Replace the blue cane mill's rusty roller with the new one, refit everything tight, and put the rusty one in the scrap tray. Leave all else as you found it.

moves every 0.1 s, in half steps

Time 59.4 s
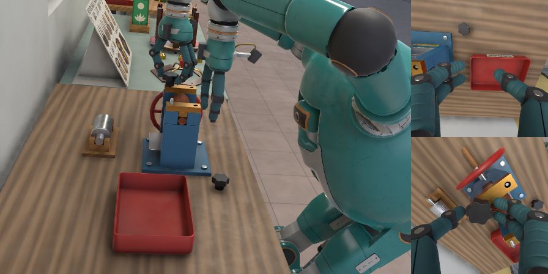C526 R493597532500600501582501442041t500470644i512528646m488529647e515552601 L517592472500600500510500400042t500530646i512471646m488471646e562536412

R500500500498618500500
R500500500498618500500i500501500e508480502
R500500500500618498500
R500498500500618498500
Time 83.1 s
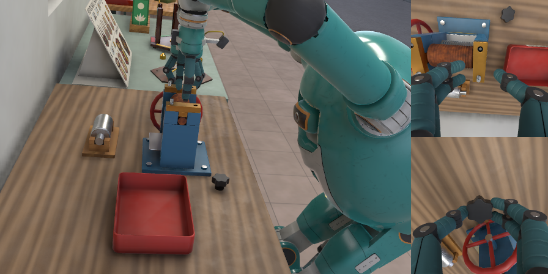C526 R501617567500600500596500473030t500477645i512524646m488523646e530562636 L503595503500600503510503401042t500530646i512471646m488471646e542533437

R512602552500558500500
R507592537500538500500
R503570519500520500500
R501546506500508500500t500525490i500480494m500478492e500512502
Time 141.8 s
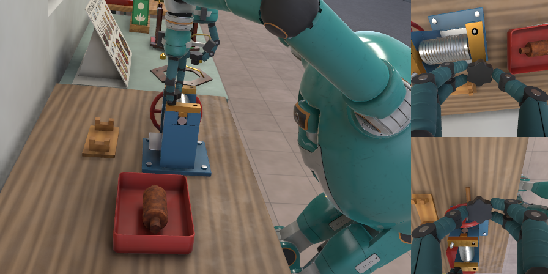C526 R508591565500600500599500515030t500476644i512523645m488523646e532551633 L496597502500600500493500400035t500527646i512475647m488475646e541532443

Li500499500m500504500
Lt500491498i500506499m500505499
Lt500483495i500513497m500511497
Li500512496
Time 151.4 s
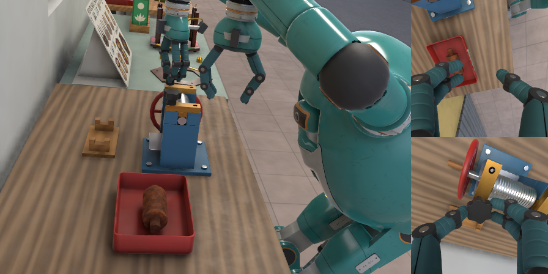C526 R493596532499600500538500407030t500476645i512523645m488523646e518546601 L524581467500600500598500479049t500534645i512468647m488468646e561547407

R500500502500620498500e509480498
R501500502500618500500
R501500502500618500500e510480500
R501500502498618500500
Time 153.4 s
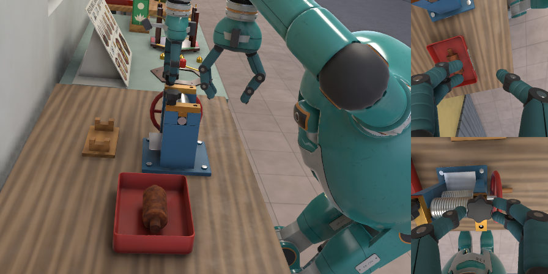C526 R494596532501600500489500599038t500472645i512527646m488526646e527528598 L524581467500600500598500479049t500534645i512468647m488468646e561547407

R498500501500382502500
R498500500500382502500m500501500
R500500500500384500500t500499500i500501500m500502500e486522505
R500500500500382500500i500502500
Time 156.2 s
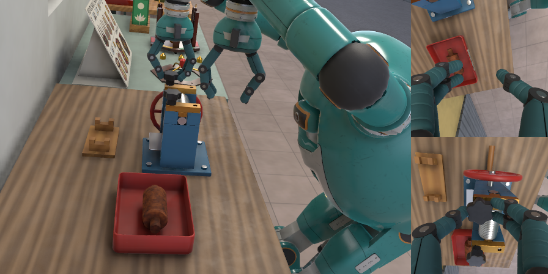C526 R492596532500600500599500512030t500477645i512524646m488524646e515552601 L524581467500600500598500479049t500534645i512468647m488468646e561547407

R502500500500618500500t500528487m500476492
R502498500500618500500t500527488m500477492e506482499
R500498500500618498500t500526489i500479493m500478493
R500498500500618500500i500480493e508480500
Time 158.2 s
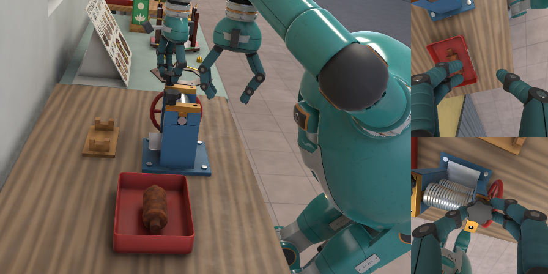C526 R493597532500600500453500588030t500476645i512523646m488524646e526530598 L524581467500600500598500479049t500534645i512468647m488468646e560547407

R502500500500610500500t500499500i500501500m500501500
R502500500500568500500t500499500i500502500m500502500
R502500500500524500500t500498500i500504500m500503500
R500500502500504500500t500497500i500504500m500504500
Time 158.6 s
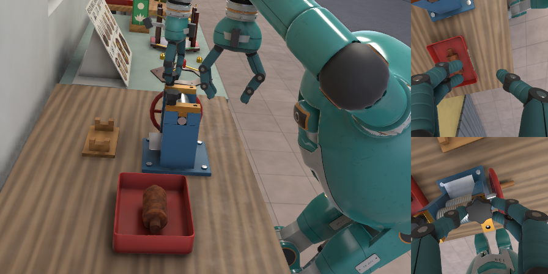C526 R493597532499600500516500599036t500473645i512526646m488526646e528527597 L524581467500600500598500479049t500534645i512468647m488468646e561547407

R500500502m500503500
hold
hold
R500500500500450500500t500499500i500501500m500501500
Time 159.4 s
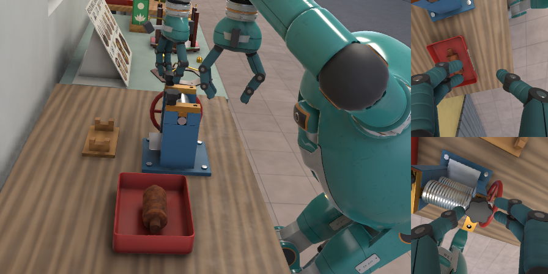C526 R493596532500600500439500579043t500469645i512529646m488529646e525532599 L524581467500600500598500479049t500534645i512468647m488468646e561547407

R498500500500382500500
R500500500500382502500e488520505
R500502500502380500500
R500500500502380500500
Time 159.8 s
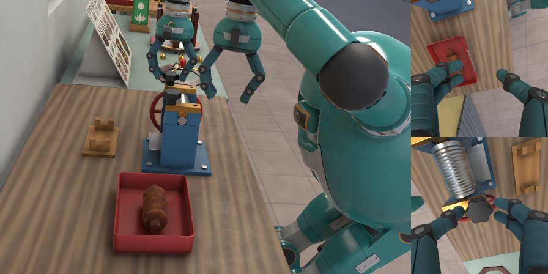C526 R493596532500600500400500502043t500469645i512529646m488529646e522537601 L524581467500600500598500479049t500534645i512468647m488468646e560547407

R500500498500382500500e489520503
R500500500500382500500
R500500500500380502500e491518502
R500502500500382500500
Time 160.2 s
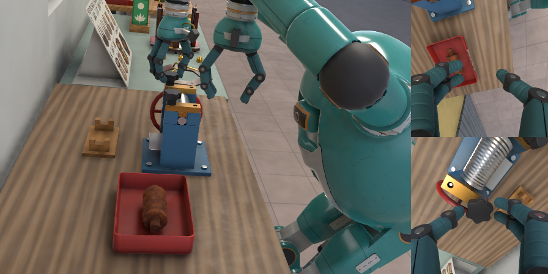C526 R493596532500600500436500423043t500469645i512529646m488529646e520542601 L524581467500600500598500479049t500534645i512468647m488468646e561547407

R500500500500382500500
R500500500500382500500e493516502
R500500500500380502500
R500500500501380502500
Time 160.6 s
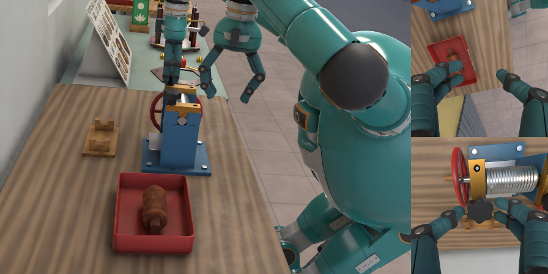C526 R493596532501600500509500400043t500469645i512529646m488529646e518546602 L524581467500600500598500479049t500534645i512468647m488468646e561547407

R500502500502382500500e492518498
R500500500500382500500
R500500498500380500500e494514499
R500502500500380502500
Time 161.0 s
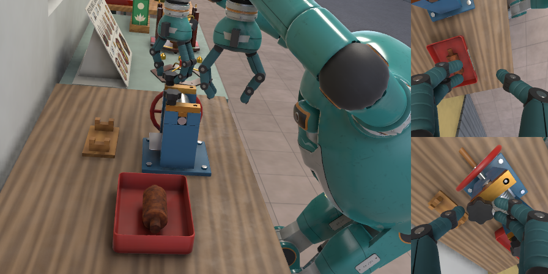C526 R493596532500600500583500445043t500469645i512529646m488529646e516550601 L524581467500600500598500479049t500534645i512468647m488468646e561547407

R500500500500382502500t500504500i500496500m500496500
R500500500502382500500e495514497
R500500500500390500500t500504500i500496500m500496500
R500500500500430500500t500504500i500496500m500496500
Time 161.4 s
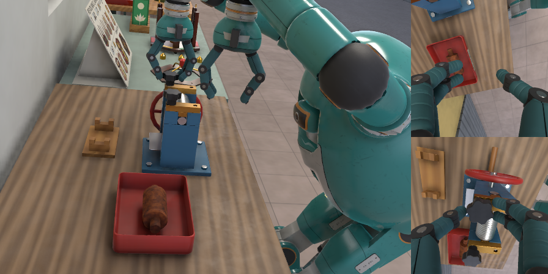C526 R493596532500600500592500539037t500473645i512526646m488526646e515554601 L524581467500600500598500479049t500534645i512468647m488468646e561547407

Rt500504500i500496500m500501500
Rt500505499i500496499m500496499
R500500500500508500500t500517494i500487496m500487496
R500500500500550500500t500528487i500478492m500478492e504488501
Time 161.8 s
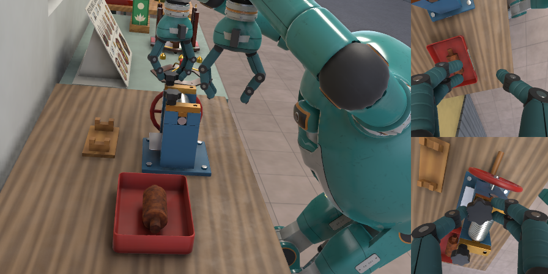C526 R493597532500600500588500547032t500475645i512524646m488525646e514554601 L524581467500600500598500479049t500534645i512468647m488468646e561547407

R500500500500594500500t500529487i500477492m500478492
R500498500500614500500i500477492m500477493
R500498500500618500500t500527488e506482499
R500498498500618500500i500478492m500478493
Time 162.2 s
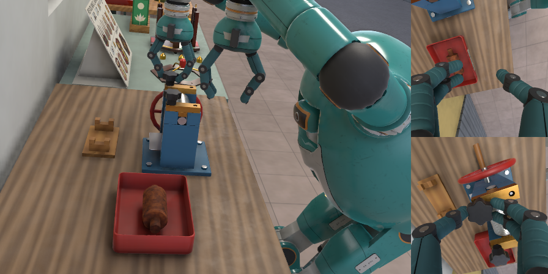C526 R493597532500600501598500481030t500477644i512523646m488524646e516551601 L524581467500600500598500479049t500534645i512468647m488468646e561547407

R500498498500618500500t500526489e508480500
R499498498498620500500t500525489i500479493m500479493
R498498500500620500500t500525490i500480493m500480493e508480500
R498498500500618500500t500524490
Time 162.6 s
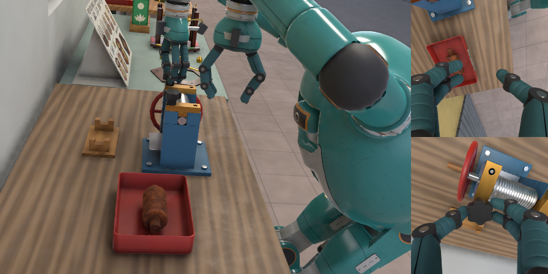C526 R493597532501600500537500407030t500477644i512523646m488524646e517547601 L524580468500600500598500479049t500534645i512468647m488468646e560547407

R498498500500618500500e509478498
R498498500500618500500
R498498500500618500500e509480498
R498498500500620500500
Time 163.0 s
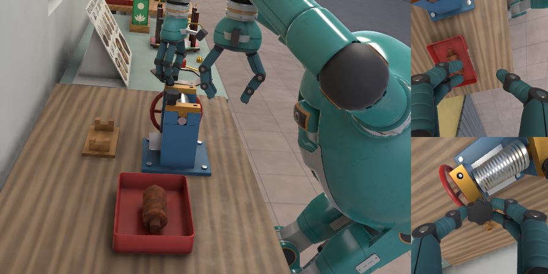C526 R493597532500600500451500413030t500476645i512523646m488524646e519543601 L524581467500600500598500479049t500534645i512468647m488468646e561547407

R498498500500620500500i500481494m500481494e511476497
R498498501500620500500
R498498501498620500500e513476499
R498498501498618500500t500523491
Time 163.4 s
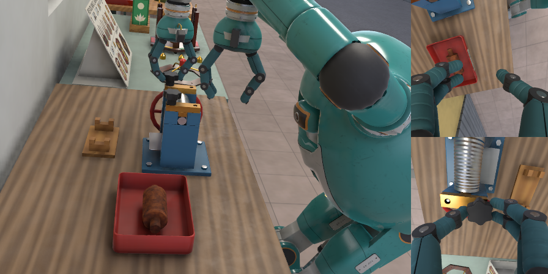C526 R493597532500600500401500484030t500476645i512523646m488524646e521538601 L524581467500600500598500479049t500534645i512468647m488468646e561547407

R498498501500618500500
R498498501500620498500e514474493
R500498502500620498500
R500498502500618500500t500523491i500482494m500483494
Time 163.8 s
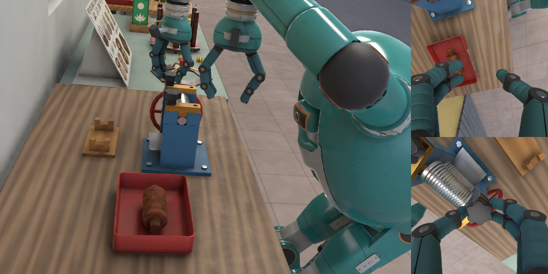C526 R493597532500600500426500567030t500476645i512523646m488523646e524533599 L524581467500600500598500479049t500534645i512468647m488468646e561547407

R500500502500618500500t500517494i500487496m500487496e516474492
R500500500500618500500t500506498i500495499m500495499
R502498500500612500500t500499500i500501500m500501500
R502498500498570500500t500498500i500502500m500502500e512484493
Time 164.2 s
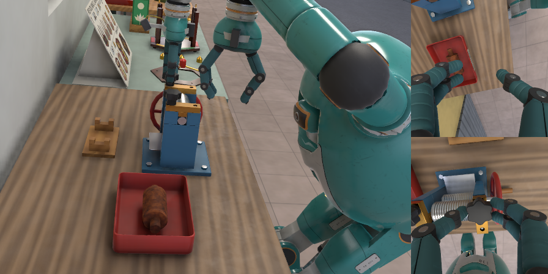C526 R493597532500600500494500600032t500475645i512524646m488524646e527528597 L524581467500600500598500479049t500534645i512468647m488468646e561547407

R500500500500516500500t500497500i500503500m500503500
R500500500500454500500t500497500i500504500m500504500
R500500500500406500500m500503500
R500502502500386500500i500503500e485522511
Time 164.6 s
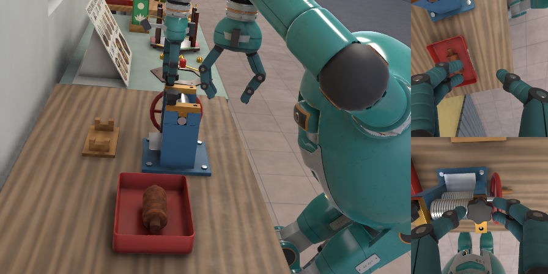C526 R493597532500600500478500598040t500471645i512528646m488528646e526530598 L524581467500600500598500479049t500534645i512468647m488468646e560547407

R500500500500382500500t500499500m500501500
R500500500500382502500t500499500m500501500
R500502500500382502500e486524507
R500500500500384500500t500499500
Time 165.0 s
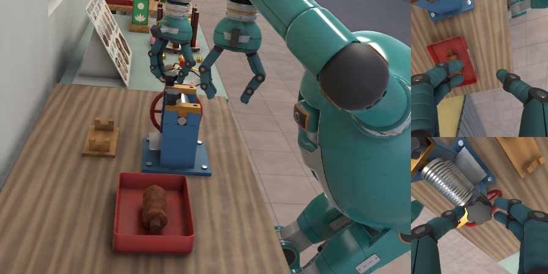C526 R493597532500600499410500545043t500470645i512529647m488529646e523535600 L524581467500600500598500479049t500534645i512468647m488468646e561547407

R500500500502382500500e489520503
R498500500500382500500
R500500500500382500500
R500502500500384500500e491518502
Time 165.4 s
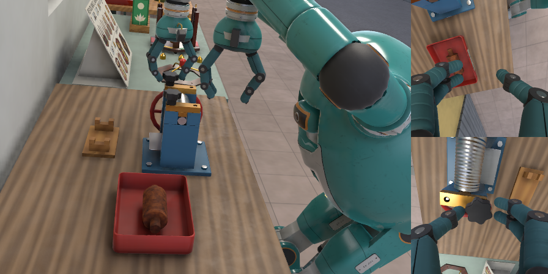C526 R493597532501600500409500459043t500469645i512529647m488529646e520540601 L524581467500600500598500479049t500534645i512468647m488468646e561547407

R500500500500382502500
R500498500500382502500
R500500500502382500500e492518500
R500502500502382500500
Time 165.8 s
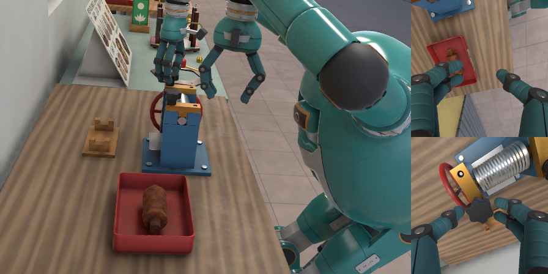C526 R493597532501600500475500403043t500469645i512529647m488529646e518544601 L524581467500600500598500479049t500534645i512468647m488468646e561547407

R500500500500382502500e493516502
R500500500500382500500
R500500500500382500500
R500502500500382500500e494514499
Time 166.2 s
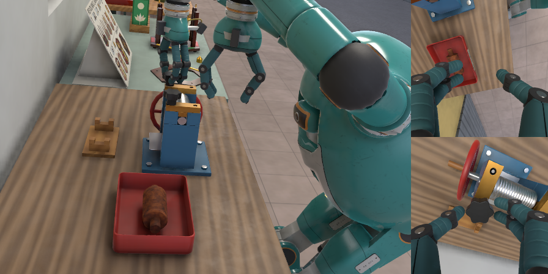C526 R493597532500600500550500413043t500469645i512529647m488529646e516549601 L524581467500600500598501479049t500534645i512468647m488468646e561547407

R500500500500382502500
R500498500500382502500
R500500500500382500500t500504500i500496500m500496500e494516499
R500502500502382500500i500495500
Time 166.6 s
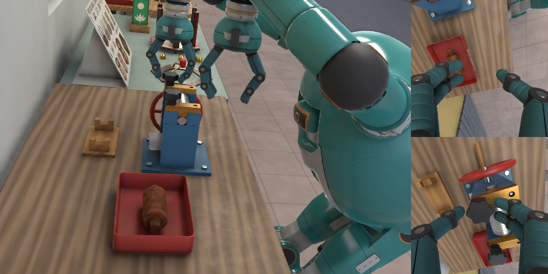C526 R493597532500600500600500495042t500470645i512529647m488529646e515552601 L524581467500600500598500479049t500534645i512468647m488468646e561547407

R500500500500390502500t500504500i500495500m500496500
R500500498500432502500t500504500i500495500m500496500
R500500500500476500500t500504500m500501500
R500500500500496500500t500511497i500491498m500492498
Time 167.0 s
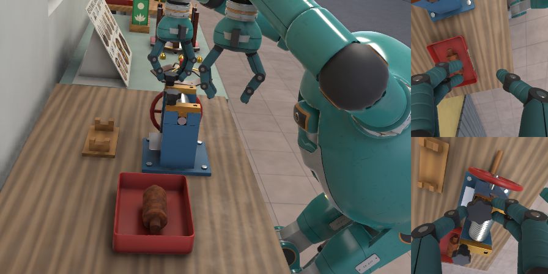C526 R493597532500600500589500546034t500474645i512525647m488525646e514555601 L524581467500600500598500479049t500534645i512468647m488468646e560547407

Rt500522491i500482494m500483495
R500500500500508500500t500528487i500477491m500478492e502490499
R500500500500550500500t500525489i500478492m500481493e504484499
R500500502500594500500t500525489m500480493
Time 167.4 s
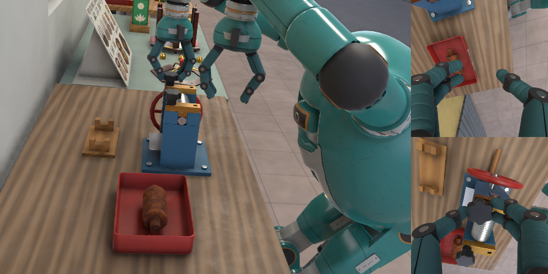C526 R493597532500600500595500532030t500476645i512524646m488524646e515553601 L524581467500600500598500479049t500534645i512468647m488468646e561547407

R502500500500614500500t500525490m500480494
R502500500500618500500t500524490m500481494e508480502
R502500500500618500500i500479493
R502500500500620498500
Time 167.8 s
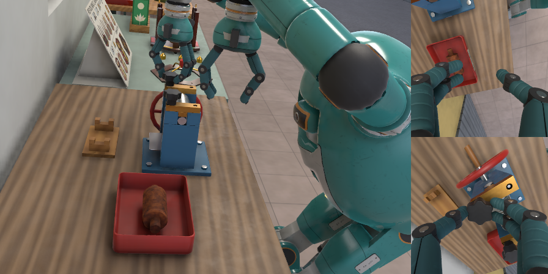C526 R493597532500600501586501449030t500476645i512523646m488523646e516550601 L524581467500600500598500479049t500534645i512468647m488468646e560547407

R502500500499620498500t500523491i500480493m500482494e506482499
R502500499500618500500
R502500499500618500500
R502500499500618500500e508482500
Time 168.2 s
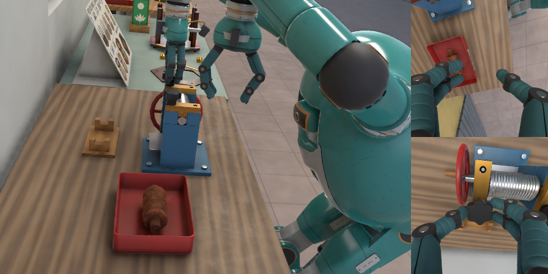C526 R493597532500600501524501403030t500476645i512523646m488523646e517546601 L524581467500600500598500479049t500534645i512468647m488468646e561547407

R502500499500620500500
R502498499498620500500e511476498
R500498498498618500500
R500500498499618498500e511476497
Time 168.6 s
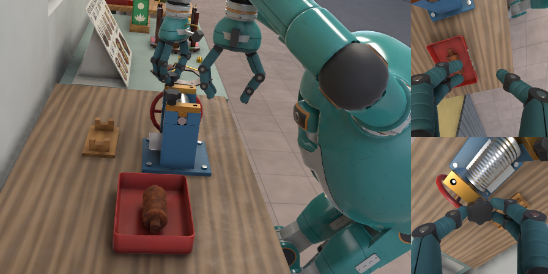C526 R493597532500600500439500421030t500476645i512523646m488524646e520542601 L524581467500600500598500479049t500534645i512468647m488468646e561547407

R500500498499618498500
R500500498500618500500
R499500498500618500500e512478495
R499498498500618500500
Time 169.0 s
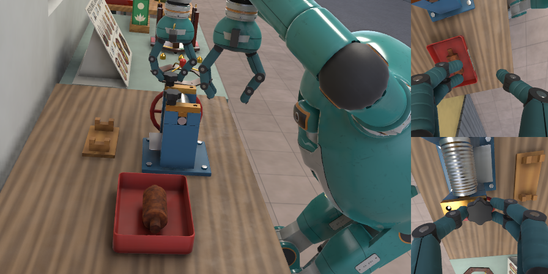C526 R493597532500600500400500508030t500476645i512523646m488523646e522537600 L524581468500600500598500479049t500534645i512468647m488468646e561547407

R499498498500618500500
R499500498498618500500e514476493
R498500500498618500500
R498498500500620500500t500517494i500485495m500487496
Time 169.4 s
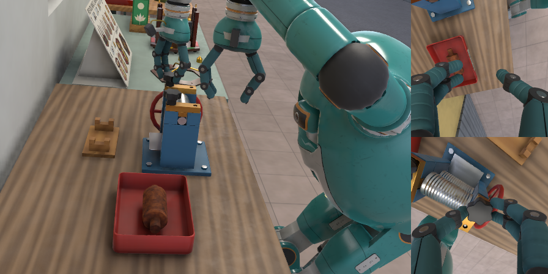C526 R493597532500600500443500582030t500476645i512523646m488523646e525532599 L524581468500600500598500479049t500534645i512468647m488468646e560547407

R498498500500620500500t500506498i500495499m500495499e515474487
R498500501500610500500t500499500i500501500m500501500
R498500501500568500500t500498500i500502500m500502500
R498500500500516500500t500497500i500503500m500503500
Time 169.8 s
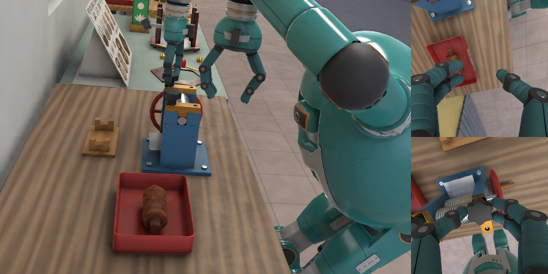C526 R493597532500600500514500599035t500474645i512525647m488526646e527528597 L524581467500600500598501479049t500534645i512468647m488468646e561547407

R500500500500456500500t500497500i500504500m500503500e497506503
R500500500500408500500i500503500
R502500500500386500500t500498500m500502500e485522511
R500500500500382500500t500498500i500501500
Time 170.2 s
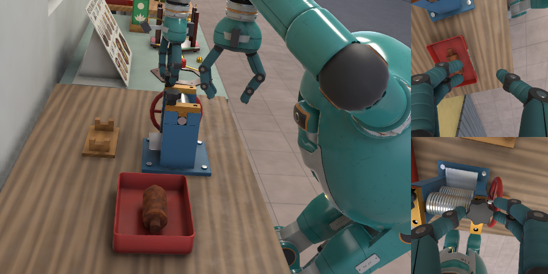C526 R493597532500600500459500591041t500471645i512529647m488528646e525531598 L524581467500600500598500479049t500534645i512468647m488468646e561547407

R502500499500382502500i500501500
R502502500500384500500m500501500e488522507
R500500500500384500500
R500500500500384500500
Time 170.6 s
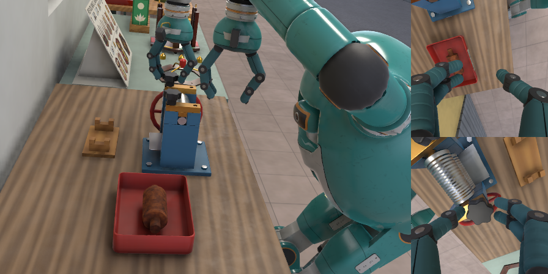C526 R493597532500600500407500537043t500470645i512529647m488529646e522536600 L524581467500600500598500479049t500534645i512468647m488468646e561547407

R500500502500384500500t500499500e490520506
R500500502500384502500
R500500500500384502500
R500502500502382500500e490518500
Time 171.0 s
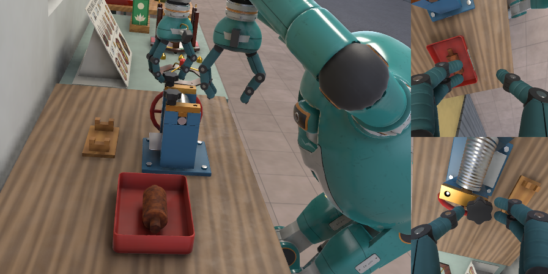C526 R493597532500600499418500442044t500469645i512530647m488530646e520542601 L524581467500600500598500479049t500534645i512468647m488468646e561547407

R500500498502382500500
R500500498500382500500
R500502500500382500500e493518502
R500500500500384500500
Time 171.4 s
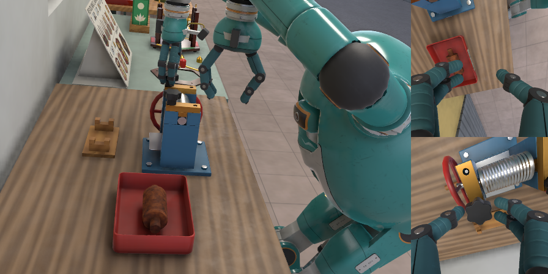C526 R493597532501600500493500400044t500469645i512530647m488530646e518546601 L524581467500600500598500479049t500534645i512468647m488468646e561547407

R502498500500384500500
R500500500500382502500e492516498
R500502500500382502500
R500500500500384500500
